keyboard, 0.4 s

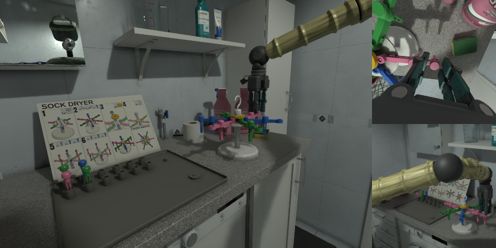R 326 131 853, -1 100 2, 87 0 50, 32. Base. Camera 307, -1 22 98, 100 5 0

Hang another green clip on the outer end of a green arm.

> a58 r25 s15
